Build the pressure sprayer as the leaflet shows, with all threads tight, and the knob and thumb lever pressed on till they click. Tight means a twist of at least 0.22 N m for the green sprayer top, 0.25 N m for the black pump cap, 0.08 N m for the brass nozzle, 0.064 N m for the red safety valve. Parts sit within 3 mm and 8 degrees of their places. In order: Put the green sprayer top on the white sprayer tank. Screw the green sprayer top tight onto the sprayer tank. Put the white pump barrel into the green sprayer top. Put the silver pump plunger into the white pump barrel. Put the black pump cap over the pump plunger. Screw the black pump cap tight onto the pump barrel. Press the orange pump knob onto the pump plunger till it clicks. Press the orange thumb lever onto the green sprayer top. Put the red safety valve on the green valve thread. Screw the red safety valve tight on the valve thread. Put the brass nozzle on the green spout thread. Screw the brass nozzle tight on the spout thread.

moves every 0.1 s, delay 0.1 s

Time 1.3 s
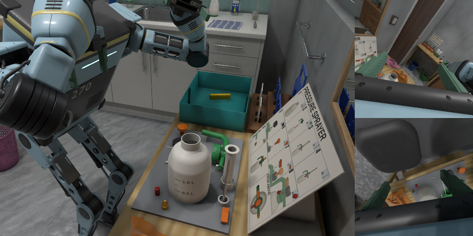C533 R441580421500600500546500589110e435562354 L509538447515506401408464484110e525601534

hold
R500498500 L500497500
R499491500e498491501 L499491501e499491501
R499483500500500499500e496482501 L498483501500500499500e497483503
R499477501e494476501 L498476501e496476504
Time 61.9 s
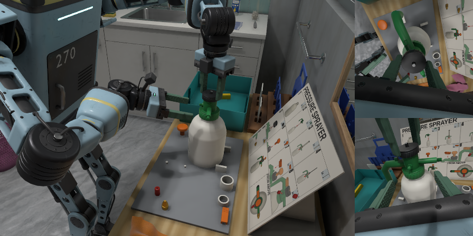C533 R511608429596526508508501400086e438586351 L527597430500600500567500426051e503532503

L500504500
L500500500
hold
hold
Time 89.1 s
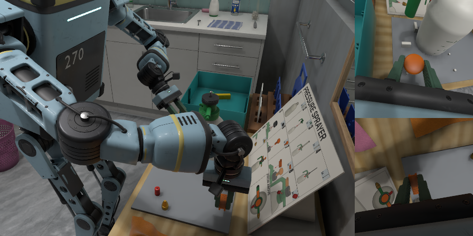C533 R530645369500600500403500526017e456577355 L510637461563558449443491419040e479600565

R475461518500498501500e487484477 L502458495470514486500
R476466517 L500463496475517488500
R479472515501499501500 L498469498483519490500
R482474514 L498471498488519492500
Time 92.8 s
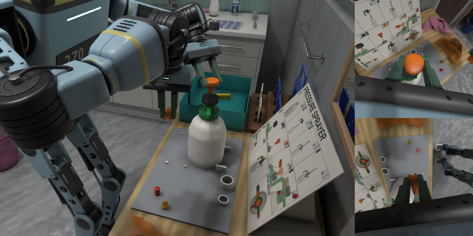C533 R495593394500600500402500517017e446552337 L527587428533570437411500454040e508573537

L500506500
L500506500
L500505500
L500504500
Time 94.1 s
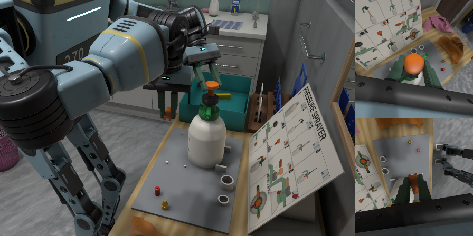C533 R495593394500600500402500517017e446552337 L528590428533570437411500454040e508574537

hold
hold
R495500509 L498496504
R484500532 L494486515
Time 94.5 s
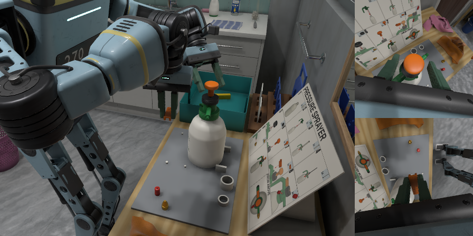C533 R495593394500600500402500517017e446552337 L527589428533570437411500454063e508574537

R478500552 L493480527501503500482
R481500557 L498487536502507500500
R494500554 L507498541503511501500
R513500547500501500500 L516510546504515501500
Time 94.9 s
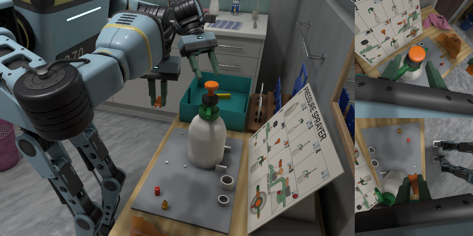C533 R487593412500600499402500517017e454552345 L526583439530571436409501458047e507570547

R531500541 L522518549504518501500
R546500536e526493543 L525522552503520501500
R554500533 L526522552503521501500
R557499531 L525522551502521500500
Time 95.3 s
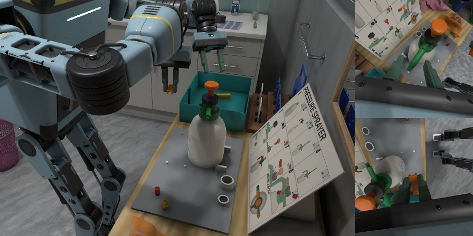C533 R496593429499600499402499518017e467551363 L533589457515574435402502479045e499568565

R555501527 L523522549501520500500
R548503521500501499500 L522520545501519501500
R537506511 L517515535501515500500
R524510499 L508508518500508500500
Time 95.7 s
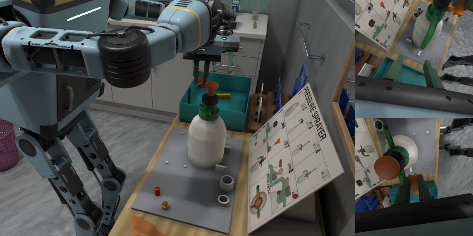C533 R519594442499600499402499519017e474549384 L543598479495576435400501509045e494569571

R512511492
R504507493
hold
R501500499
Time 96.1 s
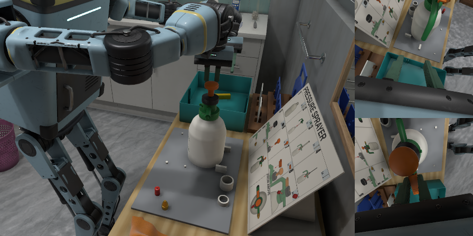C533 R528598442500600499402500519017e475550388 L547601486488576436402500519045e494570570

hold
R501501499
R501504499499500500500
R501506499498500501500
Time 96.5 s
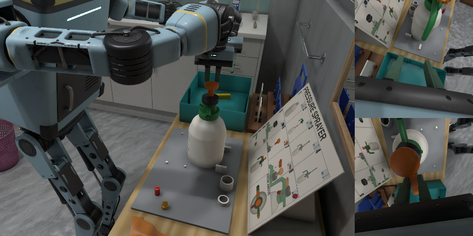C533 R528598442500600499402500519017e475550388 L547601486488576436402501519045e494570570

R501504499
hold
hold
hold
R500501501500500499500
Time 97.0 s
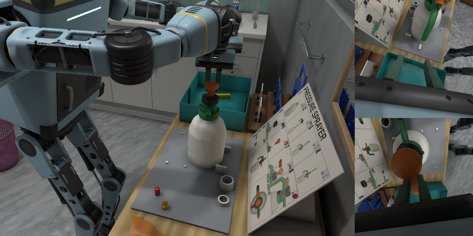C533 R529600442499600497402499519017e475551389 L547601486488576436402501519045e494570570

R500502501500500498500
R500504501
R500505500
R500506500
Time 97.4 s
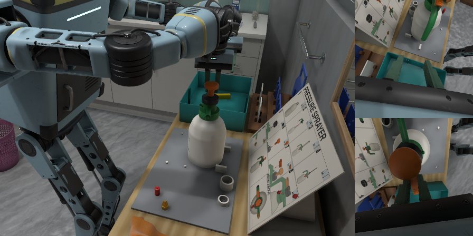C533 R529601442501600497402501519017e475551388 L547601486488576436402501519045e494570570

R500506500
R500506500
R500505500
R500500500
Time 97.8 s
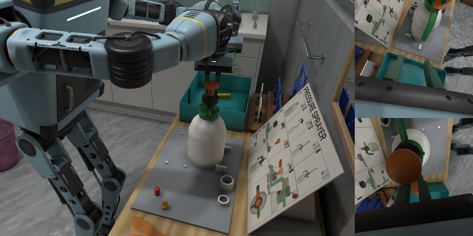C533 R528603442500600498402501519017e475553388 L547601486488576436402501519045e494570570

hold
hold
hold
hold
hold
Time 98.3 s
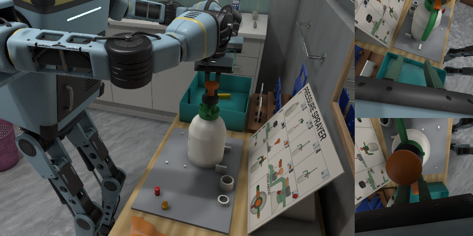C533 R528603442500600498402501519017e475553388 L547601486488576436402501519045e494570570

R500499500500500500514
R500499499500500500513
hold
R500500500
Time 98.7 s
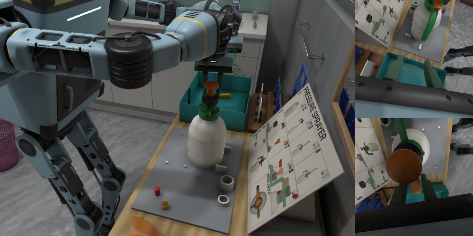C533 R528603442500600498402501519030e475553388 L547601486488576436402501519045e494570570

hold
R500489500 L494500488
R498471498500498500504 L484500469
R495457495500494500500 L477500456
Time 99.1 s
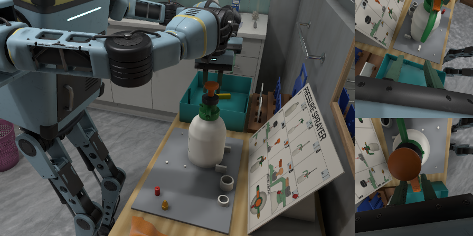C533 R529601442500600498402501519030e475552388 L546601484488576436402501519045e495570570

R491453490500489500500 L476501454
R486453484500484500500e494469480 L478501456
R480456476500479501500e489464470 L479500459500501500500
R474463467500476501500e484466461 L485500471
